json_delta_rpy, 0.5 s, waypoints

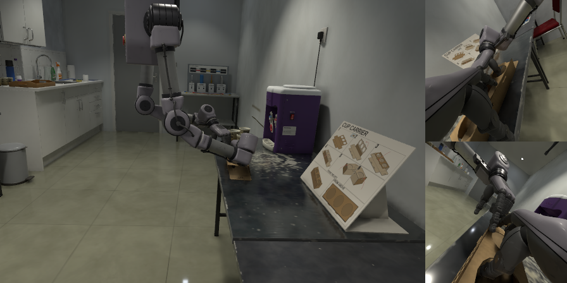R 392 -56 788, 4 46 -89, 18 87 46, 60, tips 16 -1 124, 26 104 125, 5 44 74, -11 40 66, -27 38 59. L 353 6 806, 9 -20 -98, -43 88 -22, 71, tips 15 12 123, 26 -103 125, 5 -44 74, -11 -40 66, -27 -37 60. Base. Camera -81 -1243 1192, 29 93 -25, 96 -28 5

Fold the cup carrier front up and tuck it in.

{"right": {"position": {"x": -1.5, "y": 4.0, "z": -10.0}, "rotation": {"roll": 1.9, "pitch": -0.7, "yaw": 0.3}, "grip": 0.68, "thumb": {"thumb_x": -5.8, "thumb_y": -5.2, "thumb_z": -1.0}, "index": {"index_x": 0.0, "index_y": 0.9, "index_z": -0.3}, "middle": {"middle_x": 0.0, "middle_y": -0.6, "middle_z": -0.2}, "ring": {"ring_x": 0.0, "ring_y": -0.3, "ring_z": -0.1}, "little": {"little_x": 0.0, "little_y": 0.1, "little_z": 0.4}}, "left": {"position": {"x": -7.4, "y": 4.5, "z": -14.1}, "rotation": {"roll": 0.1, "pitch": -0.1, "yaw": 0.0}, "grip": 0.73, "thumb": {"thumb_x": -0.7, "thumb_y": -0.2, "thumb_z": -0.1}, "index": {"index_x": 0.1, "index_y": -2.7, "index_z": -1.2}, "middle": {"middle_x": 0.0, "middle_y": 0.0, "middle_z": -0.1}, "ring": {"ring_x": 0.0, "ring_y": 0.0, "ring_z": -0.1}, "little": {"little_x": 0.0, "little_y": 0.0, "little_z": 0.1}}, "base": {"forward": 0.1, "left": 0.0, "turn_left": 0.0}}
